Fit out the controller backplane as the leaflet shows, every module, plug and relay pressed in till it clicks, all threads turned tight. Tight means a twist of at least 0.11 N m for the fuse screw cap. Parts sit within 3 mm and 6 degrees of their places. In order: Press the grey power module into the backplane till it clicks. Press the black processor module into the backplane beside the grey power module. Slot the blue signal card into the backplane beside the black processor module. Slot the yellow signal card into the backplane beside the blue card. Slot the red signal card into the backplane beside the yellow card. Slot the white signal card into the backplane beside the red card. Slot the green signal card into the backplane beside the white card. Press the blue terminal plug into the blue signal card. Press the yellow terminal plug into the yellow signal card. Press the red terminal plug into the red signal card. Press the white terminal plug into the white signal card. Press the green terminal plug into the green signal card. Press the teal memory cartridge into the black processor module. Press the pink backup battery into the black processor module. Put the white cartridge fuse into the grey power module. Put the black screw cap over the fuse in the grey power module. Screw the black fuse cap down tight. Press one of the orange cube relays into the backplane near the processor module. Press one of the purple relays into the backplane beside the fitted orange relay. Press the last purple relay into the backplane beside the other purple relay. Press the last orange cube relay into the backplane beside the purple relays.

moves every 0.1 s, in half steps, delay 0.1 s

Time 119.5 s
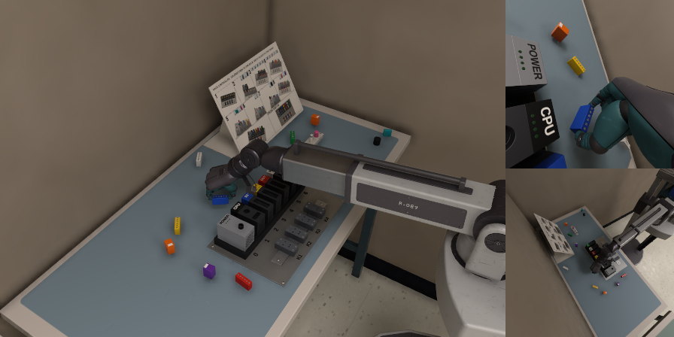C540 R483768527503596527400505495022t515517622i515577623m507532570r492529564l483531556e531714507

hold
R500488502
R500470502500504500500
R502450502500518498500
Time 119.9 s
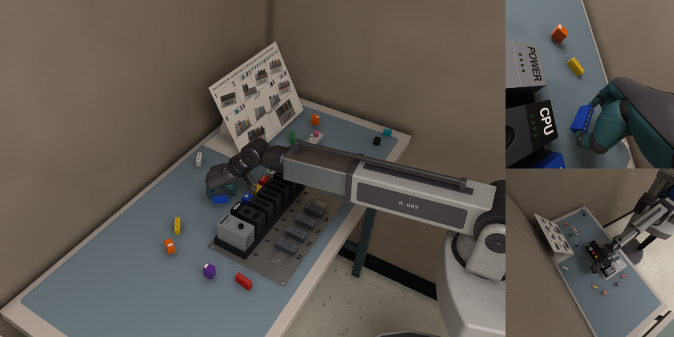C540 R483766528503596527400504496022t515517622i515577623m507532570r492529564l483531556e531713507

R510440503502532494500
R537444491505546492500
R564458479509554493500
R581472470508548495500
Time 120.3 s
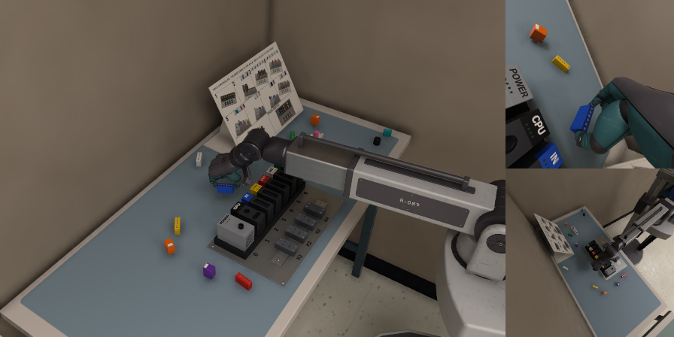C540 R489755527514595526403508523022t514517622i515577623m507533570r492529564l483531556e531703501

R585482465508536495500
R577492466506526494500
R567500471504520494500
R552508478504516494500
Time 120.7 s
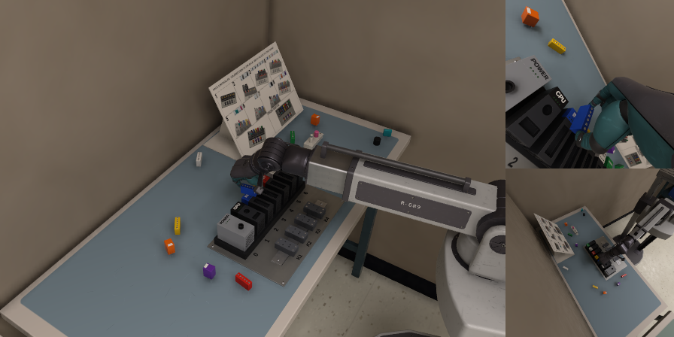C540 R507751520523593527412508548022t514517622i515577623m507533570r492529564l483531556e543700487

R539514483504512496500
R523516490
R510516495500504498500
hold
